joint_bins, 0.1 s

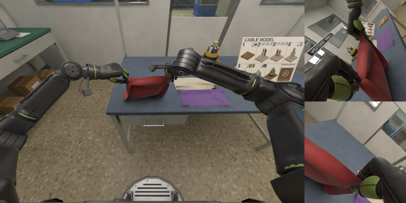R joints 83 32 -75 106 44 -83 66, 557 -75 969, 17 2 -98, 98 9 17, 0, tips 12 45 125, 17 53 126, 3 50 126, -13 47 122, -27 49 109. L joints 54 49 -42 100 93 -50 -41, 552 139 966, 40 -32 -86, -27 85 -44, 0, tips 14 -48 122, 21 -58 126, 4 -51 124, -13 -49 121, -28 -51 109. Torso joints 352. Base. Head 0 48. Camera 102 1 1319, 67 0 -74, 0 -100 0

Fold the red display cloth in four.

125 131 127 135 125 127 132 0 128 128 128 128 128 128 128 128 128 128 128 128 128 128 128 122 131 129 133 128 131 127 0 128 128 128 128 128 128 128 128 128 128 128 128 128 128 128 128 128 128 128 128 128
